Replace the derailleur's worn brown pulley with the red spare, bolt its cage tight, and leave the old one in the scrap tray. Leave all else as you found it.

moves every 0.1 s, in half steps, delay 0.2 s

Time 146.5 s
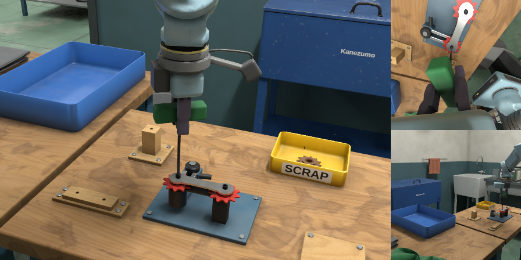C529 R497577391500600500527500404021e427501359

R500490500500494500500e498498498
R502492500502472500500
R504496502500446500500
R508496503500420500500
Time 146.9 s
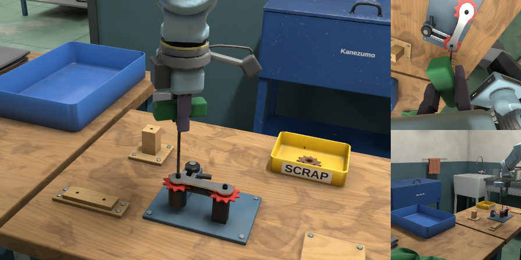C529 R497576391500600500533500405021e426501360

R507496507500402500500
R505498507500394500500
R503498508500392500500
R503496510500394502500
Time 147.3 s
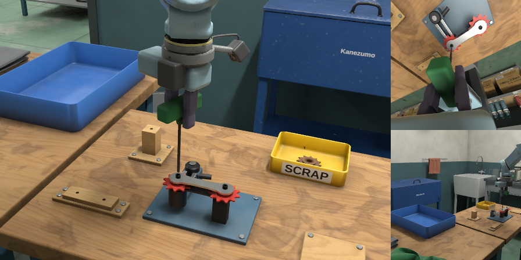C529 R499575392500600500583500445021e429500356

R501496510500392502500
R497498508502394500500
R495498508502394500500
R495496508500392500500
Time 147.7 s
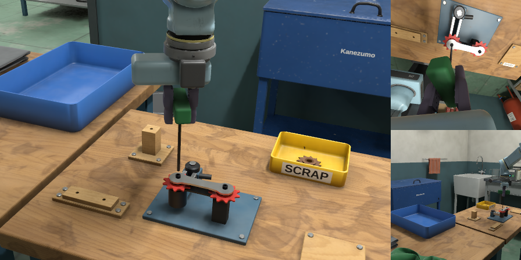C529 R499575394500600499597500523021e434499351

R493496507500394500500
R491496505500392500500
R492498503500392500500
R490498501500392500500
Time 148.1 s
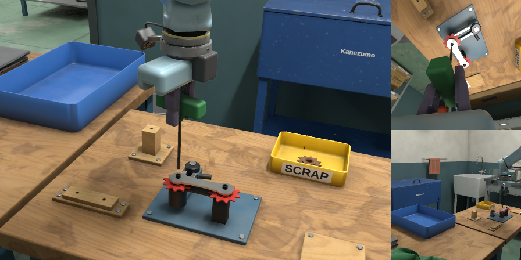C529 R497574395500600500550500587021e437498347

R490498499500394500500
R490496497500392500500
R492498495500392500500
R493498493500390500500
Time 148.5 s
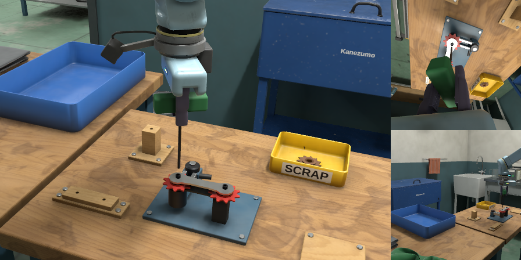C529 R495574396500600500470500595021e439497343

R495496493500394500500e513496473
R495496493502396500500
R497496490502396500500
R499498492500398500500
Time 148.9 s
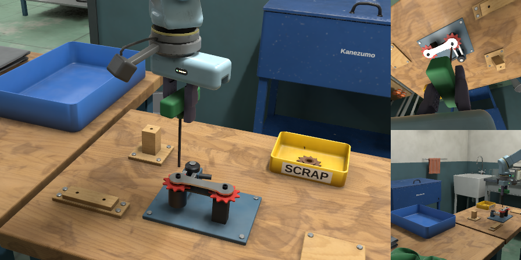C529 R494573394500600500409500542021e441496338

R501498492500398500500
R503498492500398500500
R505496490502398500500
R505496492502412500500
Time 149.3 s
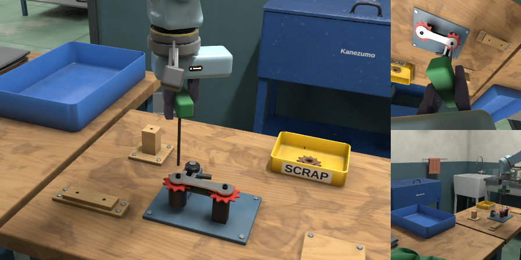C529 R494573392500600500406500465021e444495334

R505498494500426500500
R502500498500452500500
R502500500500482500500
R500500500500496500500
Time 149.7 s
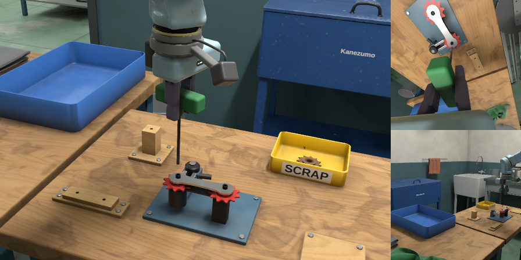C529 R495572391500600500444500417021e447496330

hold
hold
R502506496
R505516494
R504520496
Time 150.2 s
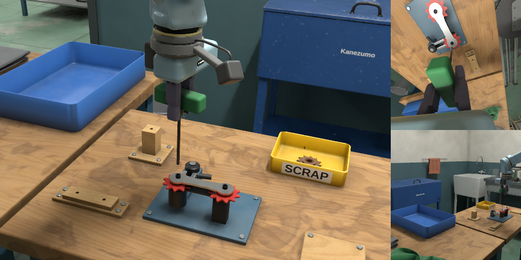C529 R495572391500600500448500415021e447496330

R500516500
R498510502
R498506504
R498506504
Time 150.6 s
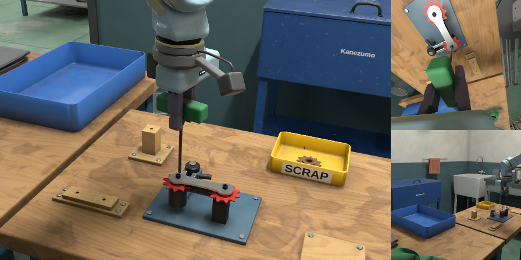C529 R495576390500600500448500415021e448496330

R498504502
R498504502500518500500
R498506502500542500500
R496506504500556500500
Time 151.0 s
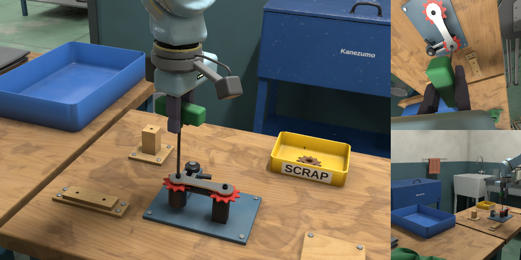C529 R495577391500600500448500415021e448497331

R496502504500560500500
R498502504500558500500
R497502506500558500500
R498502504500544500500
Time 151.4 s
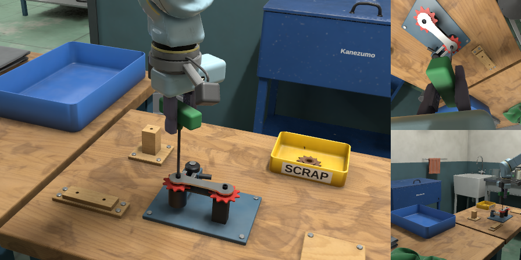C529 R494578392500600500420500440021e446496333

hold
hold
R500502504500548500500
R499502508500594500500
